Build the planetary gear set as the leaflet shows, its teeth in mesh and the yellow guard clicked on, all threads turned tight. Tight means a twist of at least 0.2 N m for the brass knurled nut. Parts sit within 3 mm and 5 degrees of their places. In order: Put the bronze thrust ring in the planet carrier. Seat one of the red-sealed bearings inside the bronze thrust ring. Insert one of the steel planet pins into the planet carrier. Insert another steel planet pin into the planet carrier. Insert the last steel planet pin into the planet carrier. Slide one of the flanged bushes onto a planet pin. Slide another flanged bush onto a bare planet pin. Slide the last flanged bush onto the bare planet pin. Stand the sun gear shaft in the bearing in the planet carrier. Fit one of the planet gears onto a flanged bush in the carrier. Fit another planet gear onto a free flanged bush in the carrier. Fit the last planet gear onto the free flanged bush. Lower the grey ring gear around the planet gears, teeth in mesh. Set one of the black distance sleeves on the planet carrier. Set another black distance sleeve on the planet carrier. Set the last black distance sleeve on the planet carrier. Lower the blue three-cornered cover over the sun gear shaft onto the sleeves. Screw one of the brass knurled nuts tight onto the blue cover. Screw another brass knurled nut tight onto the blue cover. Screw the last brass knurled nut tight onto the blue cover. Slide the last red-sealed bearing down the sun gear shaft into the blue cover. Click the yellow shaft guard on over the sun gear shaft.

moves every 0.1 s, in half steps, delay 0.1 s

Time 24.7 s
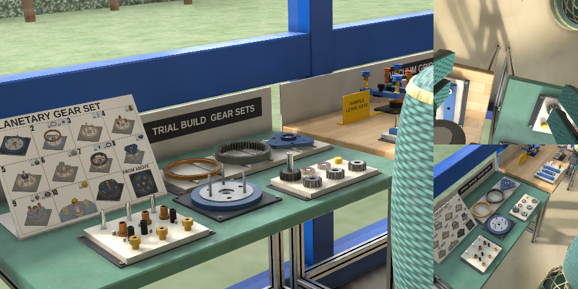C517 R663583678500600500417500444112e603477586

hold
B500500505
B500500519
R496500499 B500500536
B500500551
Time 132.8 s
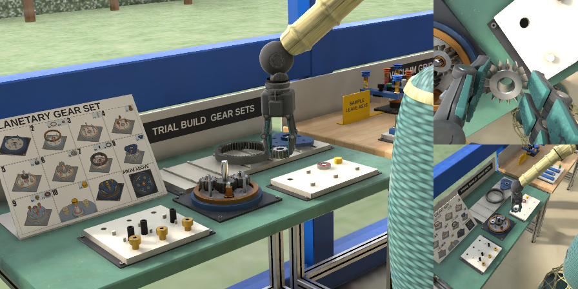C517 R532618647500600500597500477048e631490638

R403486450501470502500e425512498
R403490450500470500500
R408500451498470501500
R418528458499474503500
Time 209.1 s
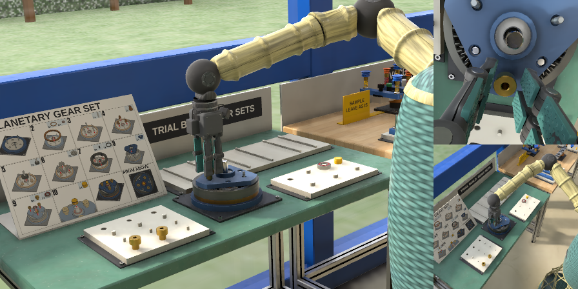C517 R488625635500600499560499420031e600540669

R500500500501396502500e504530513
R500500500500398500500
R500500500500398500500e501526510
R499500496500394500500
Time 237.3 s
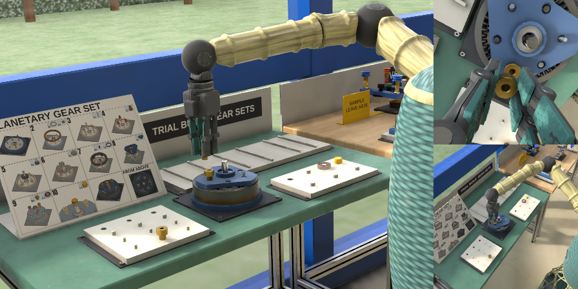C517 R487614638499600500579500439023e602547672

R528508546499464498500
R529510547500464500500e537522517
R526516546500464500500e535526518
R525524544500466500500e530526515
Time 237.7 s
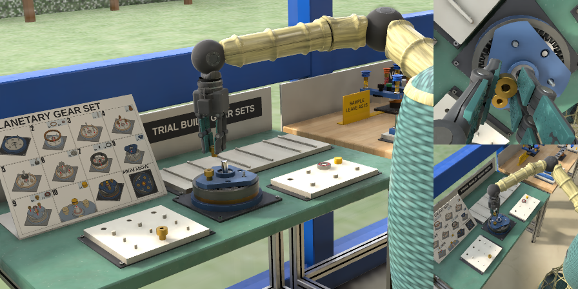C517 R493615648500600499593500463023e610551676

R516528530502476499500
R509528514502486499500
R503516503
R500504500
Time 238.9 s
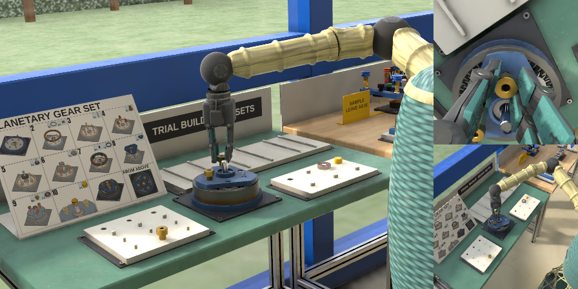C517 R497625656500600499598500481023e614557679

R499508498500516500500e501506502
R499506498500534500500e503504501
R499506498500564500500
R499506496500588500500e499488496
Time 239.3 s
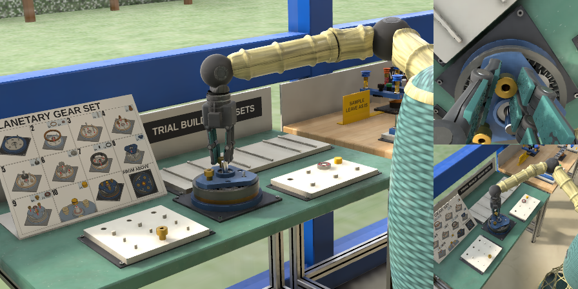C517 R497626656500600499593500464023e614557679

R499506496500602500500
R499506498500604500500e499488496
R499506496500606500500
R499506496500606500500e496486495
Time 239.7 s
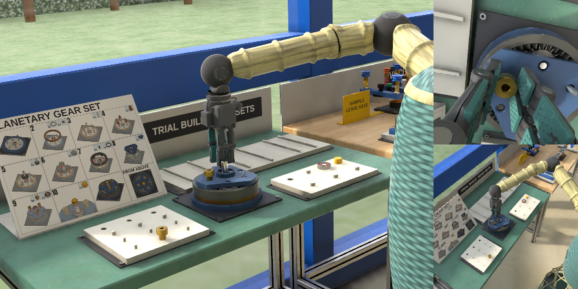C517 R497626656500600499544500410023e614554678

R499506496499604498500
R499504498499604498500e496486495
R499504498500606500500
R499504498500606500500e498484494
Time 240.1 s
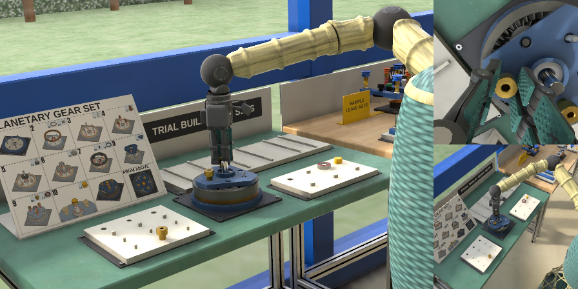C517 R497626656500600500468500405023e614550676

R499504498500604500500
R499504498500606500500e497482492
R499504498500606500500
R499504498498604501500e495480491
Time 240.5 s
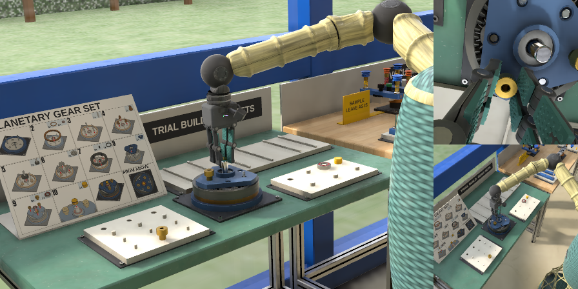C517 R497626656500600500411500455023e613545675

R499504498500604500500
R499504498500604500500e495478491
R499504498498604501500
R499504498498604501500e494478489
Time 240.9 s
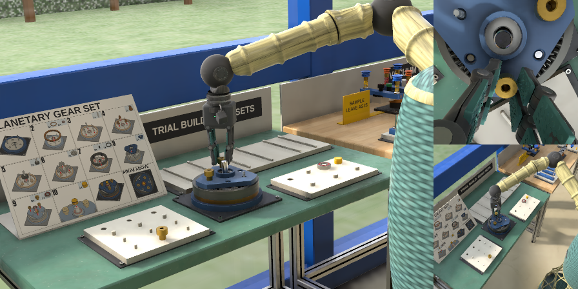C517 R497626656500600500405500531023e612540673

R499504498500600500500
R499504498500588500500e494480489
R499504498500566500500
R500504500500536500500
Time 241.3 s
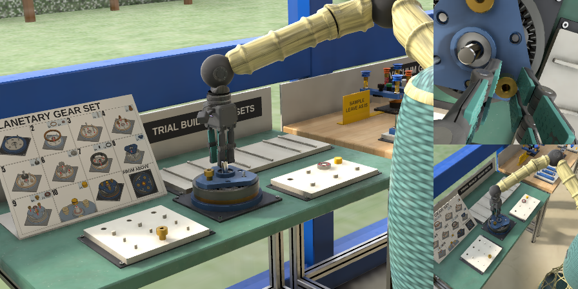C517 R497626656499600500446500584023e611535670

hold
R499504498500502500500
hold
hold
R499498498499484498510
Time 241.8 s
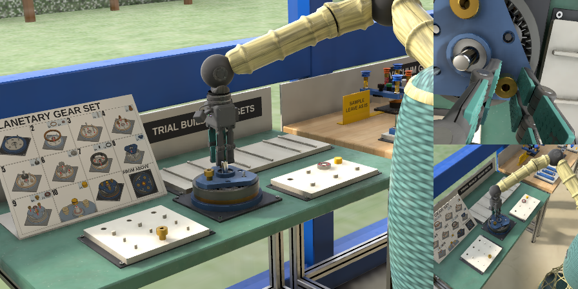C517 R497626656499600500455500589023e611533669

R499494498499464498508e504512507
R499492498500432500500
R500496500500406500500e509526514
R500498500500394500500
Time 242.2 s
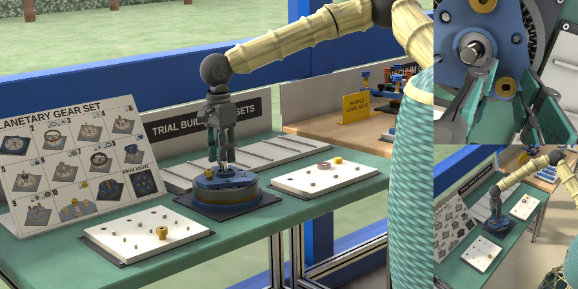C517 R497625655500600499433500574031e611535670

R500502500500394500500e507530515
R499500498500396500500
R500500500500396500500e504530513
R500500500500398500500
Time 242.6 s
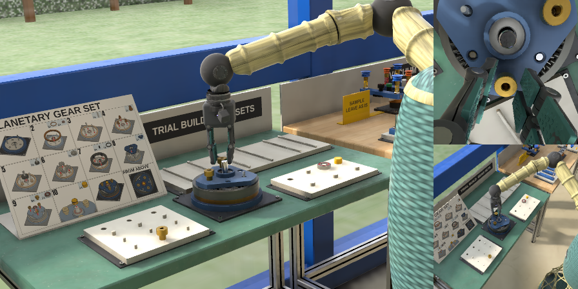C517 R497625656500600500400500503031e613541673

R500500500500396500500e506526511
R499500498500398500500
R499500498500398500500e503524509
R499498498500398500500
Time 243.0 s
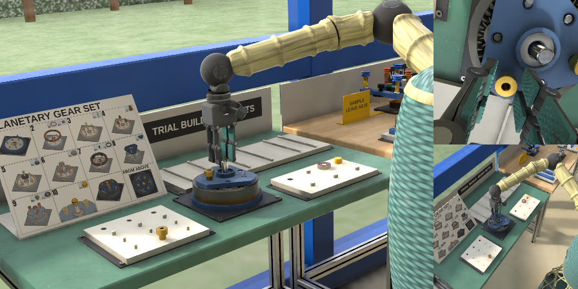C517 R497625656500600500426500433031e614546675

R499500498500398500500e503522508
R499500498500398500500
R500502500500398500500e503522508
R500498500500398500500
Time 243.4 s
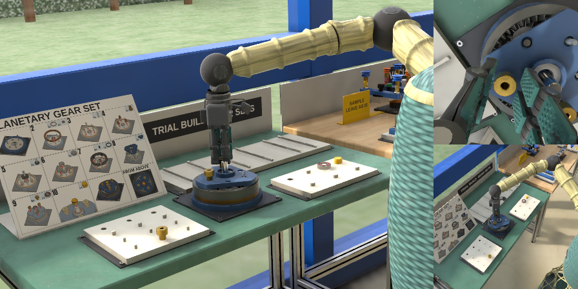C517 R497625656500600499493499400031e614551677

R500500500500396500500e502518506
R499500498500398500500e504522507
R499500498500398500500
R499500498500398500500e499516504
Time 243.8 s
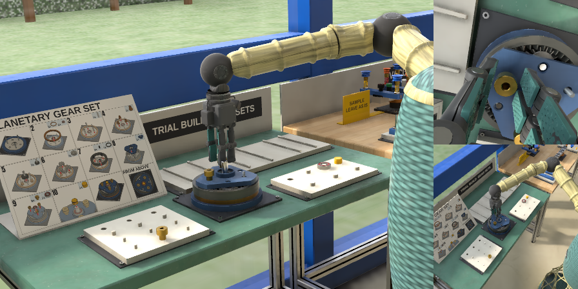C517 R497625656500600499565500424031e614555678

R499500498500398500500
R499500498500396500500e499518504
R500498500500396500500
R500500500500398500500e504518505
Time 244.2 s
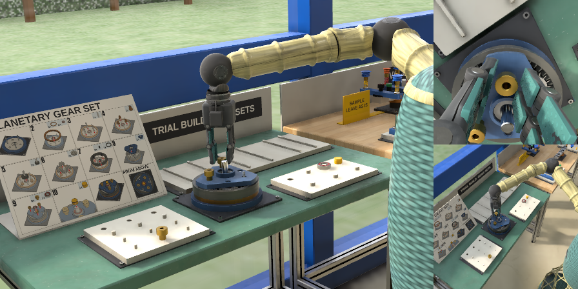C517 R496625656500600499600500490031e614558679

R500498500501400502500
R501500497500396500500e501516504
R499500498500396500500
R499502498500400500500e501516504
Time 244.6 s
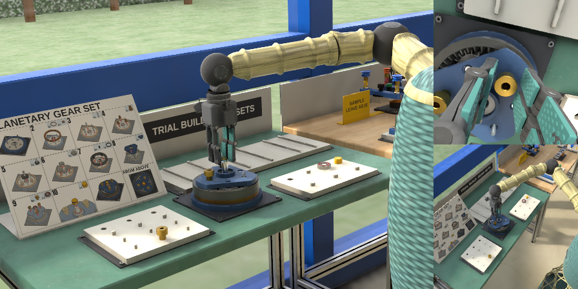C517 R497625656500600500578500562031e614561680

R500498500500412500500
R500498500500430500500
R499500498500458500500
R499500498500484500500e501508502
